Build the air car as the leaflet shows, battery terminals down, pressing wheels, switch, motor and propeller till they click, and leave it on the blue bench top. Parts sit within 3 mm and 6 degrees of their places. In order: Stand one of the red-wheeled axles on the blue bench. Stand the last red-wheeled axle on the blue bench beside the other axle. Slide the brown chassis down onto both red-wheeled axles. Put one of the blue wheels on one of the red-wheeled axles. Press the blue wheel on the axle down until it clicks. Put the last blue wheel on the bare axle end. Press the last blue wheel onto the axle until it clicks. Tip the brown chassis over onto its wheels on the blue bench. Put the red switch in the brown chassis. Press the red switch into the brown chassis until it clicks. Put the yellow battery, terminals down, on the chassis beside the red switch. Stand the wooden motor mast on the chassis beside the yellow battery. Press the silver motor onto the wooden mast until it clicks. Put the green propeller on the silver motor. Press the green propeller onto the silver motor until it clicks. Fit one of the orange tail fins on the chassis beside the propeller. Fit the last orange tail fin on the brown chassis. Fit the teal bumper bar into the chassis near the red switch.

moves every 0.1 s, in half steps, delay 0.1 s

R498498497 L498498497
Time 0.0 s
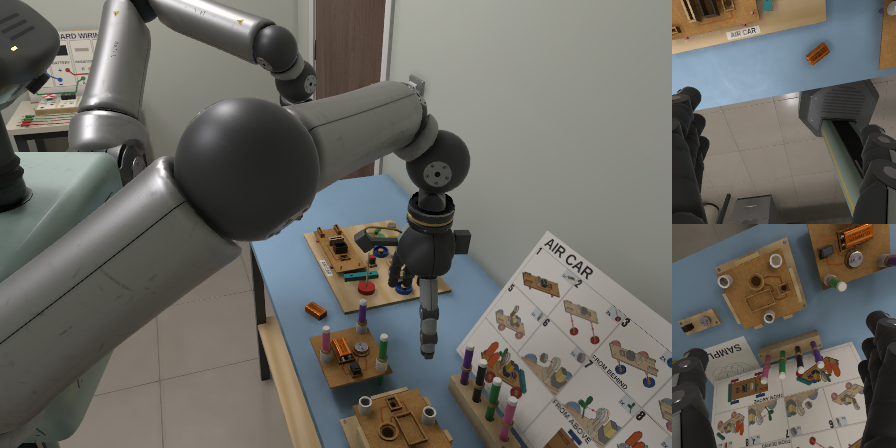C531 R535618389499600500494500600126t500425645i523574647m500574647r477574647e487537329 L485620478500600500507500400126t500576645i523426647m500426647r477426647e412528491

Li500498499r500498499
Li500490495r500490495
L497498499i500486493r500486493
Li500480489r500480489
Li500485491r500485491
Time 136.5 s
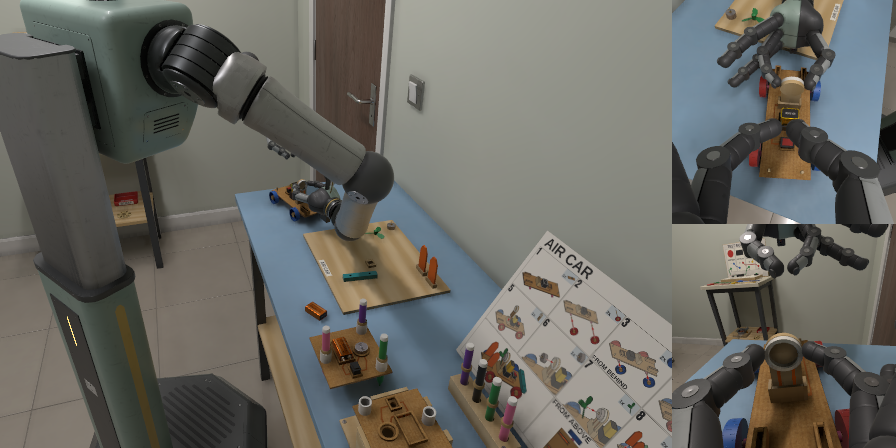C531 R484664573444501583583502556031t500475645i523590638m500523647r477590639e519602462 L470647595545564437418501443003t500511645i523399631m500491646r477399631e369585615

R500486496t500497500m500503500 L500504491501502502500
R502476492t500494500i500504498m500506500r500503498 L503508485
R513462486496500497500t500496500i500508495m500505500r500506495 L509516475
R528452480489500492500i500509494r500505496 L510524465
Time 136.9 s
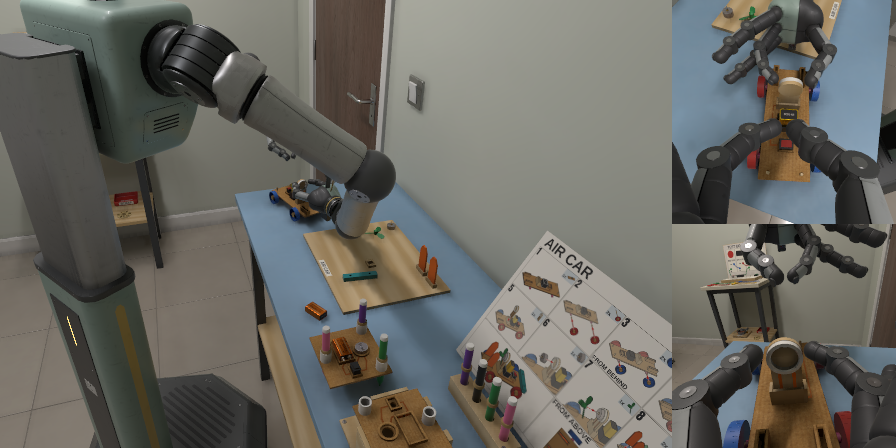C531 R484661573444501583583502556036t500472645i523592637m500526647r477591638e520600460 L471649594543565437418500443003t500511645i523399631m500491646r477399631e370585615

R553464475473498481500i500507495r500504497e545404470 L509522467500502500500
R573486471458498470500i500504496r500504497 L504514479
R586498470450498464500 L501506490
R585502469447498463500i500502498r500504496
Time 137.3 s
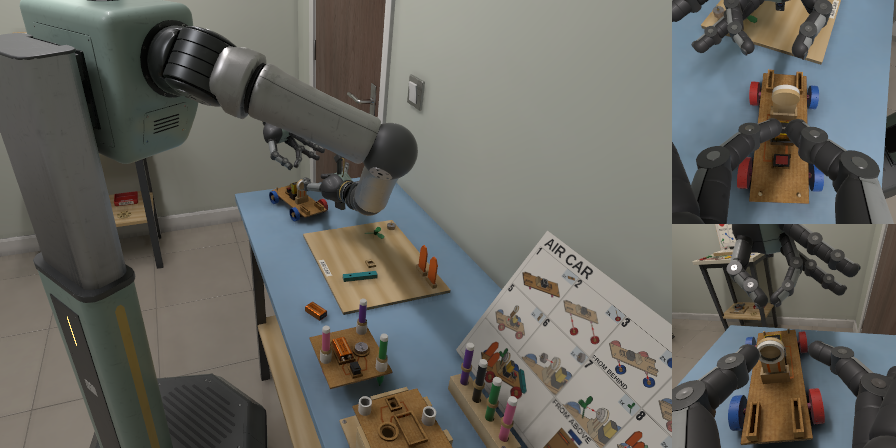C531 R495655567446523581583502556042t500470645i523600631m500529647r477595635e528582453 L473653588543565437417500444003t500511645i523399631m500491646r477399631e372588613

R586498470447498463500r500504496
R586498470447498463500
R586500470447498463500r500506495e513440541
R587502472447500463500e513446561
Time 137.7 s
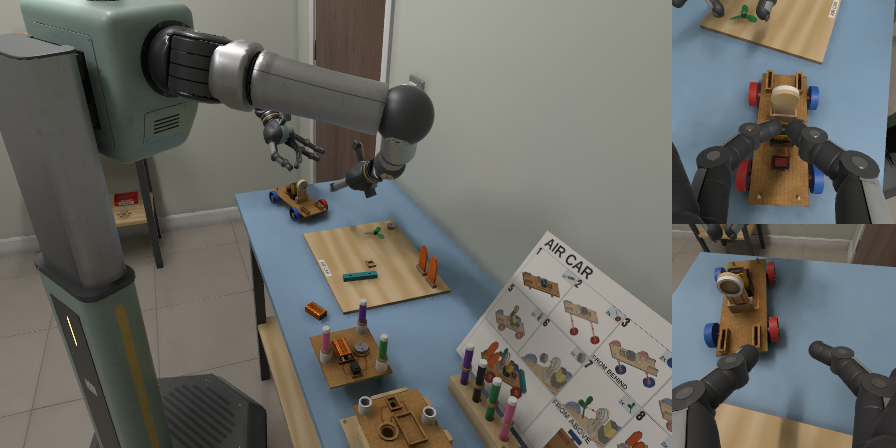C531 R514656560457564563583501556042t500470645i523602629m500529647r477596634e532566452 L473653588543565437417500444003t500511645i523399631m500491646r477399631e372589613

R588500474446500461500r500506494e509448578
R586502473445498462500r500503497
R582502475446498461500
R580508479447498463500r500502498
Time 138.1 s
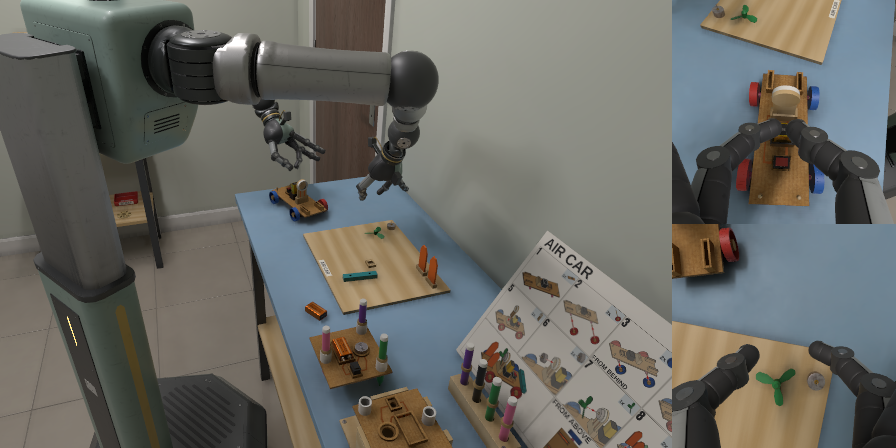C531 R534658553478592532583501555042t500470645i523603629m500529647r477600631e534555465 L473653588543565437417500444003t500511645i523399631m500491646r477399631e372588613

R556528485459498472500
R530548492472500479500
R510548497484500488500
R498532501493500495500
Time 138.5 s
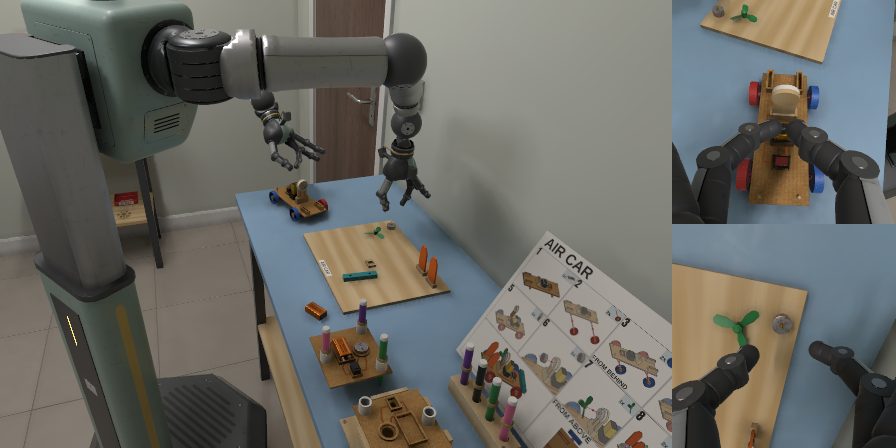C531 R547664548498600503583500556042t500470645i523603629m500529647r477600632e531554485 L473654588543564437417500444003t500511645i523399631m500491646r477399631e372588613

R496514500
hold
hold
R495504503t500503500m500498500 L502508495
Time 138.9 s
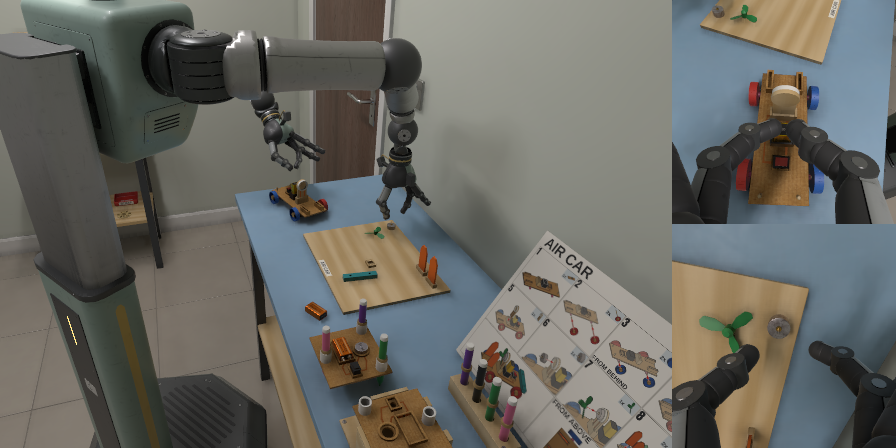C531 R548668548500600499583501556042t500470645i523603629m500529647r477600632e530556488 L473653588543565437417500444003t500511645i523399631m500491646r477399631e371588613

R491512505t500506500m500494500 L507518487
R491524505502500499500t500509500m500491500 L511530478
R492530502t500506500m500494500 L513536474502498499500
R496526500t500506500m500494500 L511532475
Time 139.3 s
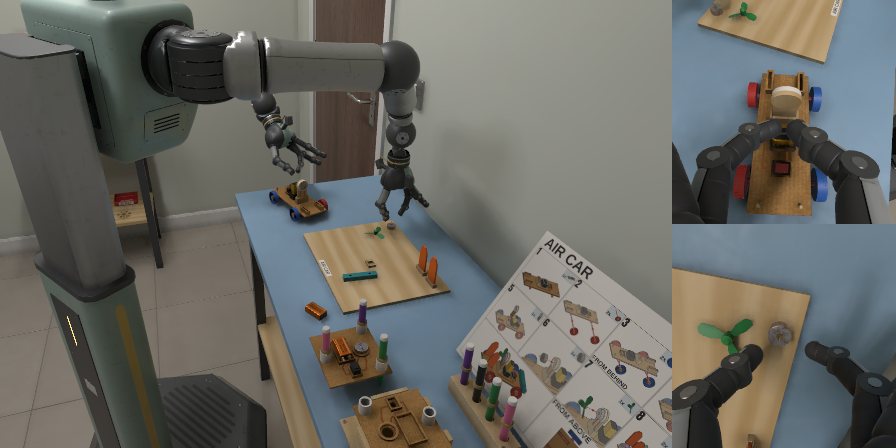C531 R547671549500600500583500556032t500474645i523603629m500524647r477600632e530558490 L475657585543564437417500444003t500511645i523399631m500491646r477399631e374590611

R497516499t500503499m500496499 L510518481
R497506499t500506498i500496504m500492497r500500499
R497500499t500501500i500500501m500499500r500503497 L498500497
R497498499t500503499i500499501m500496499r500503497
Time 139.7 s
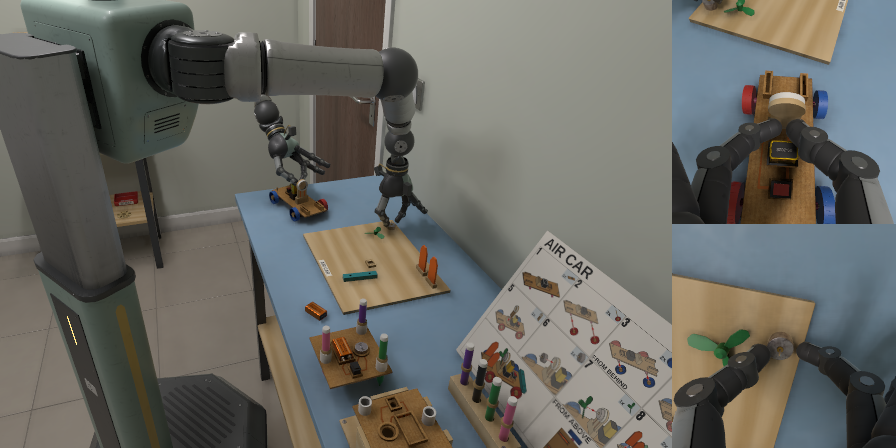C531 R546676550500600500583500556020t500480645i523602630m500517646r477599633e529561491 L477662582543565437418501443003t500511645i523399631m500491646r477399631e375593609

Rt500500501i500501499m500502501r500505495 L497498499
Rt500501500m500498500r500504496
R498498497m500501501r500505496
R498498497499502498500t500504500m500497501
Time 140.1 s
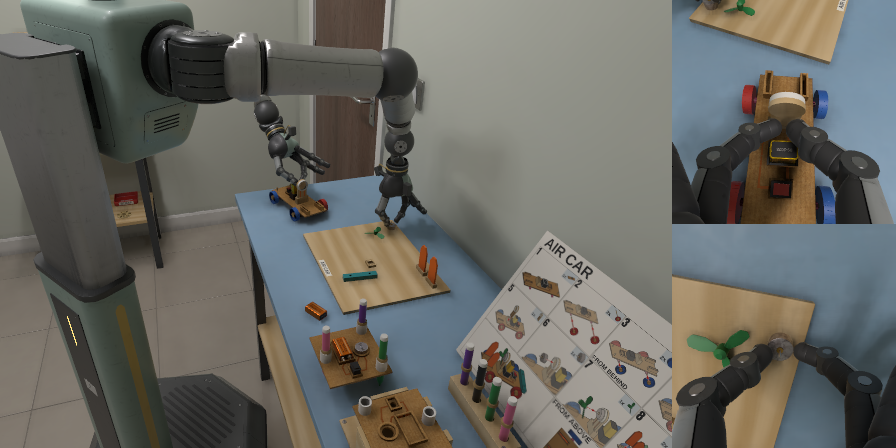C531 R546676550500600500583500556017t500481645i523600631m500516646r477598633e529561491 L477662582544565437418501443003t500511645i523399631m500491646r477399631e375594609

Rm500496500
Rt500504500m500495500
Rt500504500m500495500
Rt500504500m500495500
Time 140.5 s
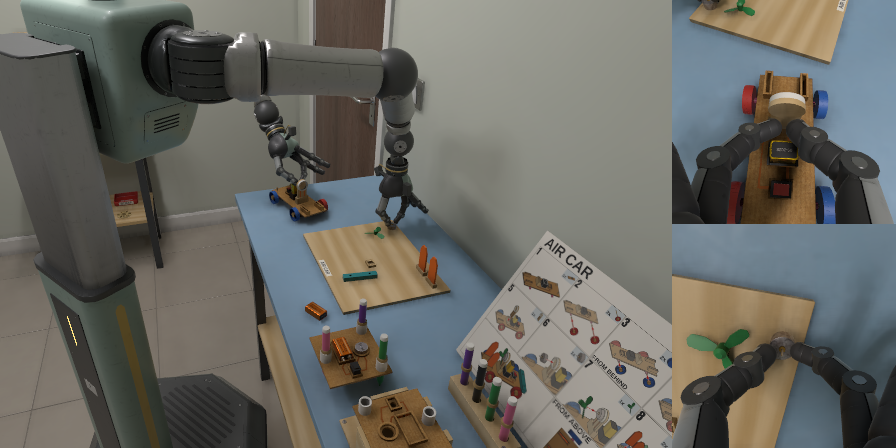C531 R546676549501600500584499555010t500485645i523600631m500513647r477601630e529561491 L477662582544565437418501443003t500511645i523399631m500491646r477399631e375594609

R496498497t500504500m500494500
Rt500504500m500497500
Rt500503499m500494497
Rt500506497i500499501m500489494r500498502
Rt500509495i500496504m500484492r500494505
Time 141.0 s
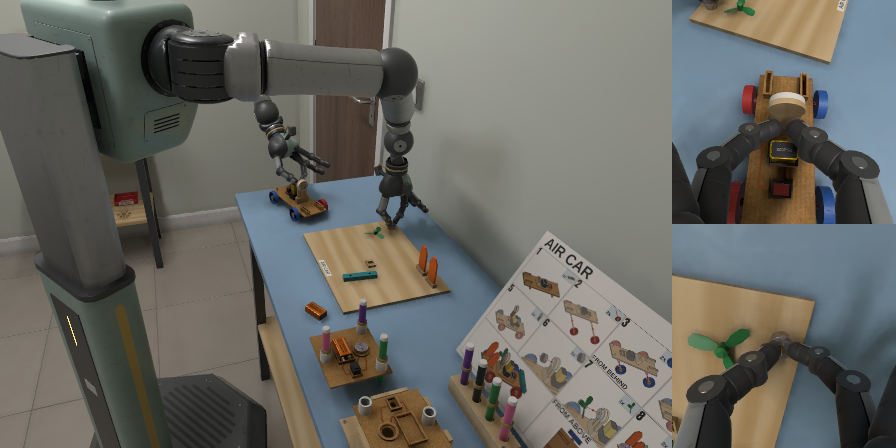C531 R546676549501600500584499555006t500487645i523600631m500511648r477602630e529561491 L477662582544565437418501443003t500511645i523399631m500491646r477399631e375593609

Ri500493506r500492507
R499496498t500509496i500493506r500492506
R499486498i500494505r500493505
R496476500501500502500i500495503
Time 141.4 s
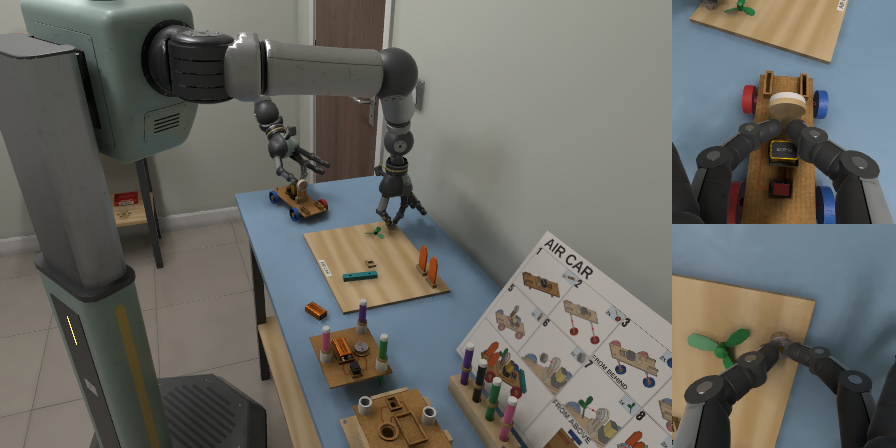C531 R546676549501600500584500555006t500487645i523594636m500510647r477594637e529561491 L477662582544565437418501443003t500511645i523399631m500491646r477399631e375594609

R481468503511500508500
R463466507523500517500i500497502r500501499
R441474510537500525500i500494503
R427486513548498533500e513516404
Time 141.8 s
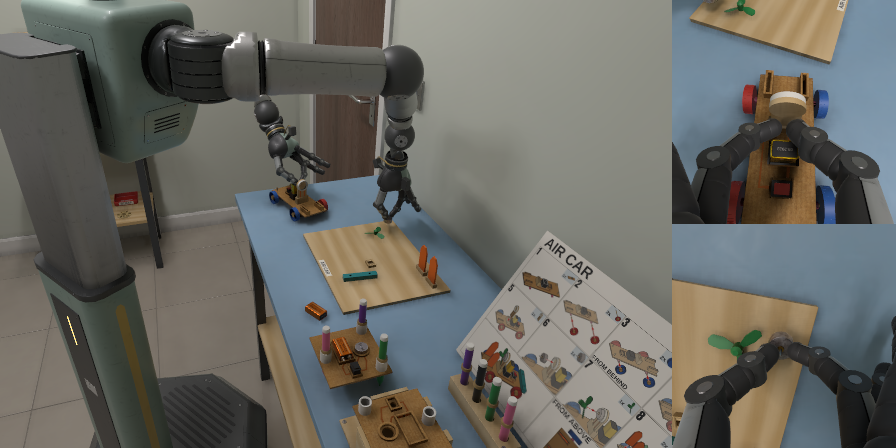C531 R542670550494600508584500555006t500487645i523589640m500510647r477586642e532558483 L477662582544565437418501443003t500511645i523399631m500491646r477399631e375593609

R421490514553498537500
R418490518554500539500i500496502
R418492521554500539500i500495502
R418494521555500538500
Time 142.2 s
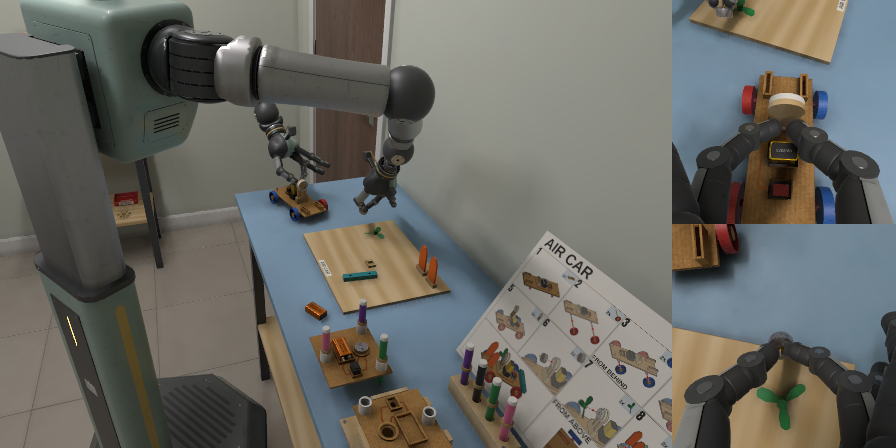C531 R526667555471585543583501556006t500487645i523583643m500510647r477584643e533564462 L477662581544565438418501443003t500511645i523399631m500491646r477399631e375593609

R417494519555500538500
R417494519555500538500
R415494520555500538500e478578498
R417496519555500538500e471590514
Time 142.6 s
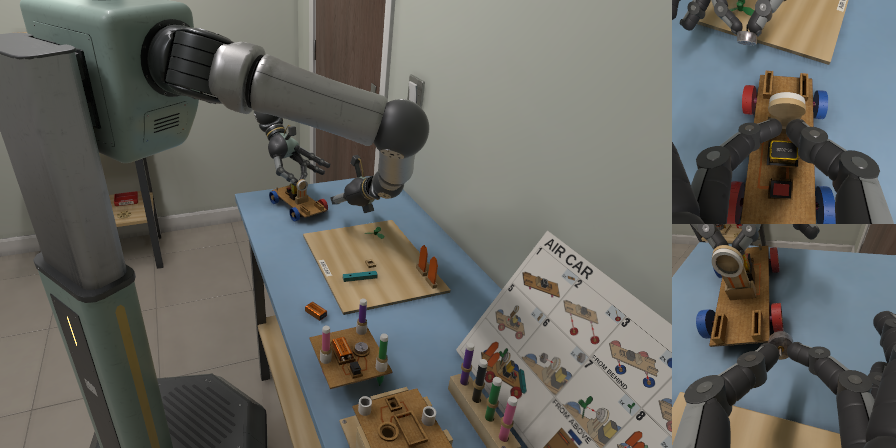C531 R508665560451551571583500556006t500487645i523578645m500510647r477584643e530576452 L477662582544565437418501443003t500511645i523399631m500491646r477399631e375593609

R423498518549500535500
R435498515541502528500
R453498510530502520500
R471498505518500513500
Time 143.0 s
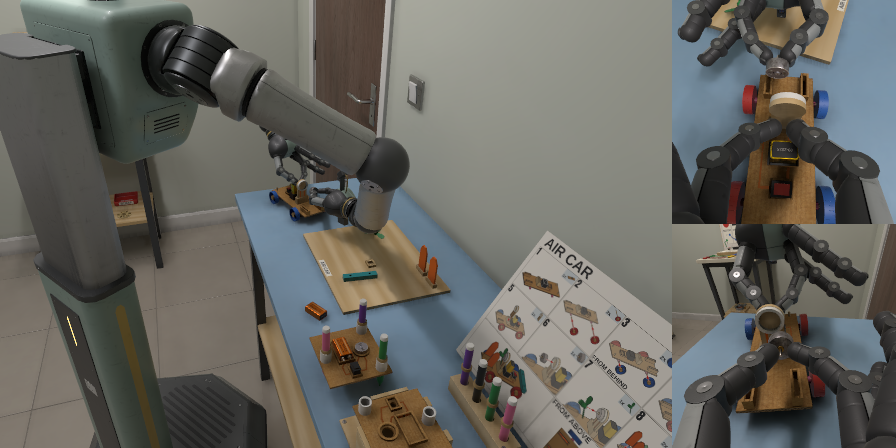C531 R493664565444511582582500557006t500487645i523578645m500510647r477584643e523594455 L477662582544565438418501443003t500511645i523399631m500491646r477399631e375593609

R486498503
R494500501503502501500
hold
hold
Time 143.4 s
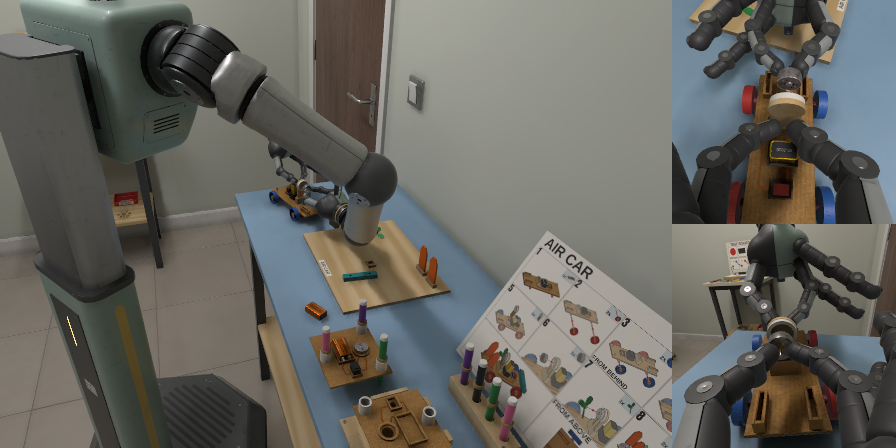C531 R490664565444501583583500556006t500487645i523578645m500510647r477584643e520600456 L477662582544565437418501443003t500511645i523399631m500491646r477399631e375593609

R493498508501498502500 L500498496
R488498516501496502500 L502498495
R487498518 L502496495498500501500
R490498515 L500496496
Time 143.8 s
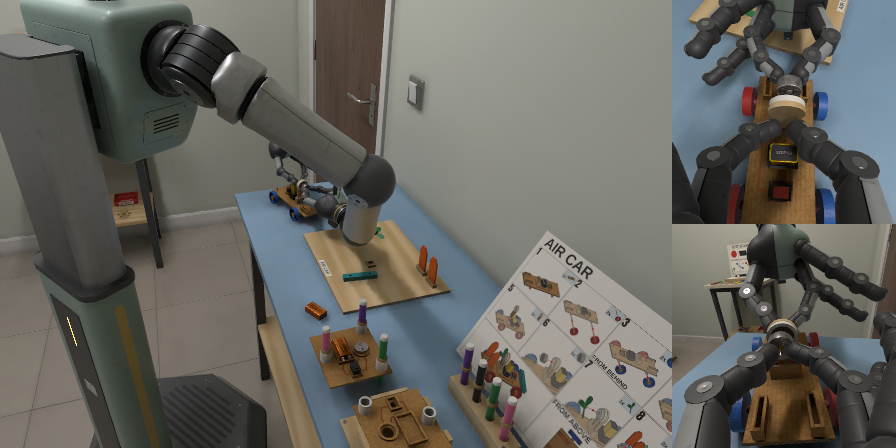C531 R488664567443500582582500557006t500487645i523578645m500510647r477584643e519601457 L478662581544565437418501443003t500511645i523399631m500491646r477399631e376594609

R490498510
R490498508 L498498497
hold
R497498502
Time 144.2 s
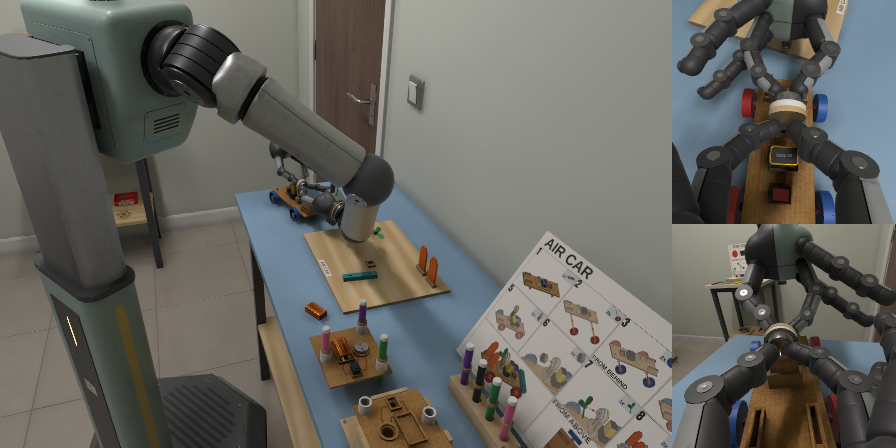C531 R487664570442500582582500558006t500487645i523578645m500510647r477584643e519602459 L478662581543565437418500443003t500511645i523399631m500491646r477399631e376594609

hold
hold
hold
hold
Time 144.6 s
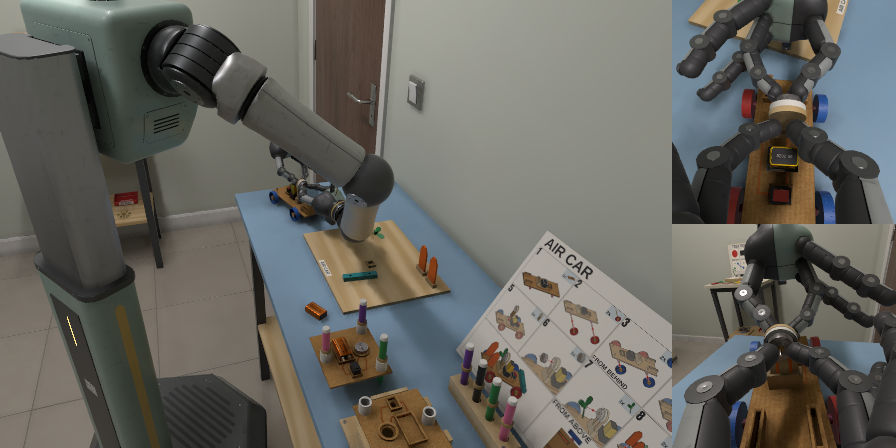C531 R487664570442500582582500558006t500487645i523578645m500510647r477584643e519602459 L478662581543565437418500443003t500511645i523399631m500491646r477399631e376594609

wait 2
Lt500501500
R497498502
R494498506 L501498493
R490498510 L505498488
R485498515 L509498483
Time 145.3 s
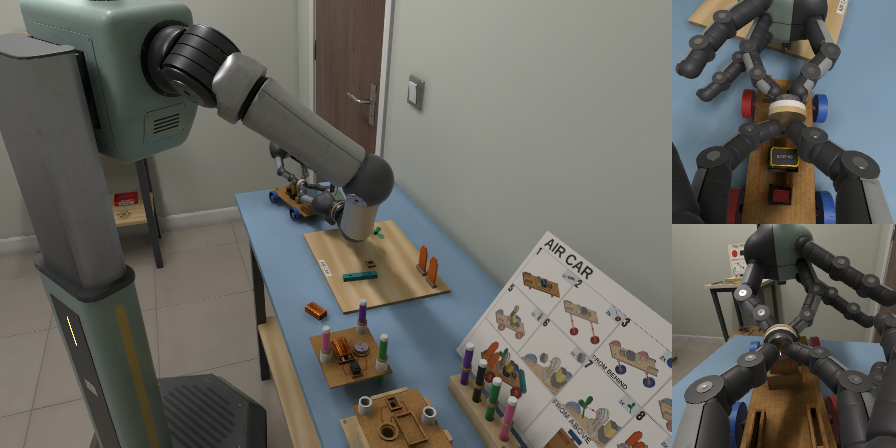C531 R487664570442500582582500558006t500487645i523578645m500510647r477584643e519602459 L478662581543565437418500443002t500511645i523399631m500490646r477399631e376594609

R481496520 L511498478
R478496522 L513498474
R476494523503498501500 L514496472t500501500i500498498m500502499r500498498
R476496523 L515498469t500496499i500501500m500510497r500501500
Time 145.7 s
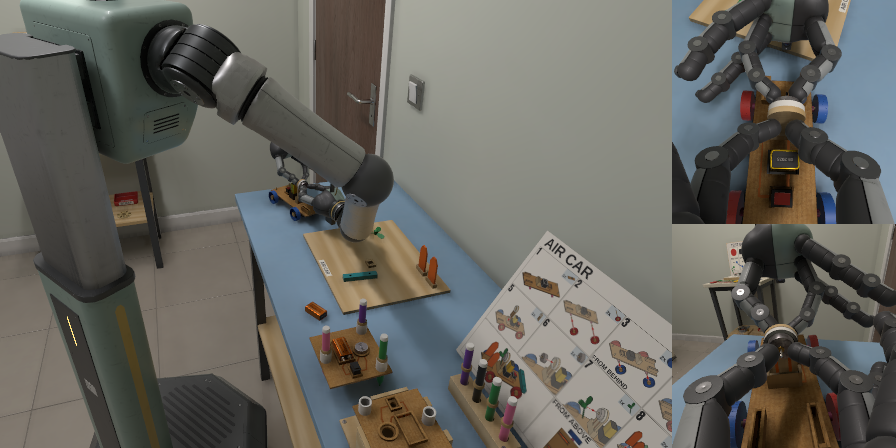C531 R487664571443501582582500557007t500487644i523578645m500511647r477584643e518602460 L478662581543566438418500443003t500510644i523399631m500490646r477399631e377594609

R478496522 L514498472t500490496i500503502m500518492r500503502
R480496513 L511496478t500484493i500505504m500525486r500505504
R485496506 L507496487t500484492i500504503m500525485r500504503
R488496500 L502496492t500487494i500503502m500522488r500503502
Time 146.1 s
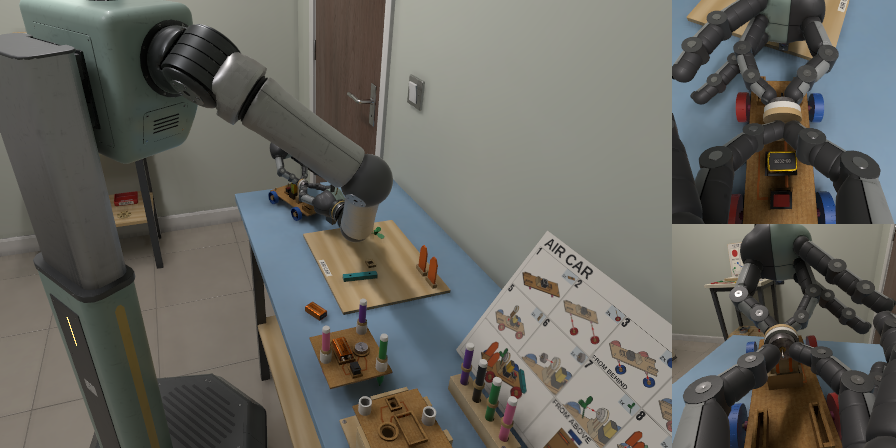C531 R487664571442500582582500558007t500488643i523578645m500512647r477584643e518603460 L478662580543566438418499443000t500507642i523405636m500495644r477405636e377594609

R492496498 L501496497t500488495i500502502m500519490r500502502
R494496497 L498496501t500489496i500501501m500517491r500501501
R495496496 L497496502t500490496m500515492
Lt500504502i500487489m500495502r500487489
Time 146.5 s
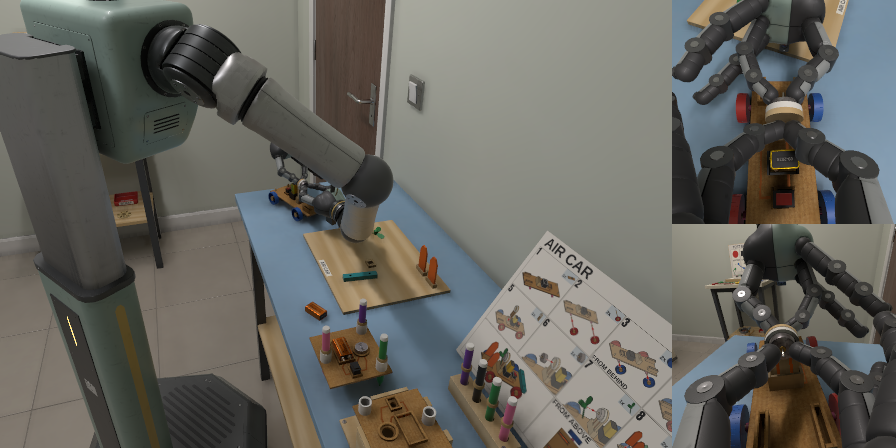C531 R487664571442500581581500558007t500488644i523578645m500512647r477584643e518602460 L478662580543565437417500444000t500507643i523411640m500495644r477411640e377594609

hold
Li500488490r500488490
Li500491492r500491492
Rm500485493 Lt500505501i500494495m500496501r500494495
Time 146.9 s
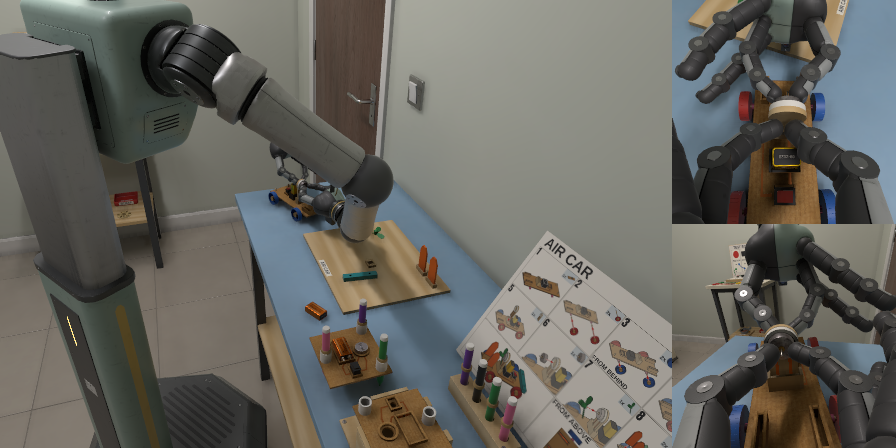C531 R487664570442500581581500558006t500487645i523578645m500511647r477584643e518602459 L478662580543565437418500443001t500510644i523402633m500491646r477402633e377594609

Rt500504498i500508496m500491496r500507495 Lt500507501m500495501
Rt500498500i500514492m500500499r500514490 Li500499499r500499499
Rt500494500i500518489m500506499r500518486 Lt500503500m500496500
Ri500514491m500507500r500517487 Lm500497500
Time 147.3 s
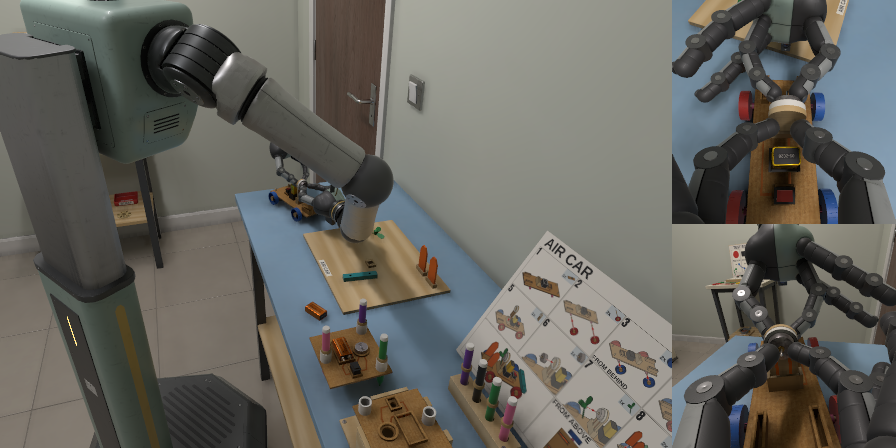C531 R487664570442500581581500558007t500487645i523585641m500511647r477587641e518602459 L478662580543565437418500443010t500515645i523397629m500488647r477397629e377594609

Rt500494501i500510493 Lt500499500
Ri500507494 Lm500499500
Rt500499500m500501500r500503497 Lm500501500
R500498496 Lm500501500
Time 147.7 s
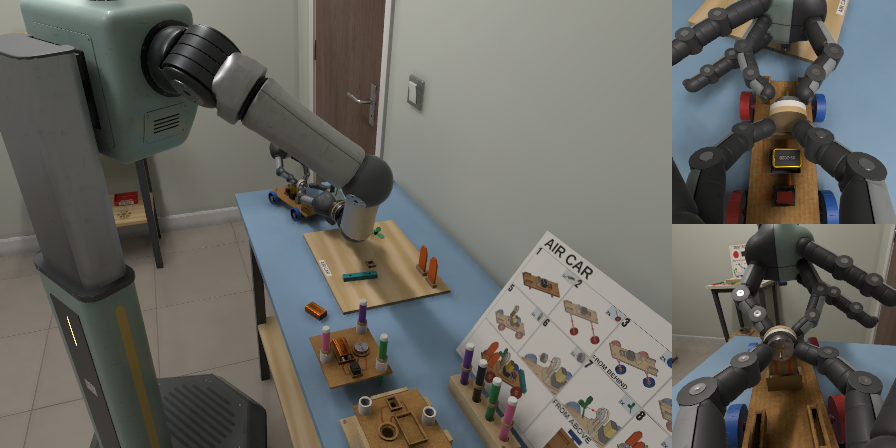C531 R487664570442500581581500558019t500481645i523600631m500517647r477602630e518602459 L478662580543565437418500443013t500516645i523397629m500485647r477397629e377594609

R507498487 L495498503
R518498474498500497500r500503497e511484491 L493498504
R532498462494498485500 L493498504
R545498457490496469500 L495498503
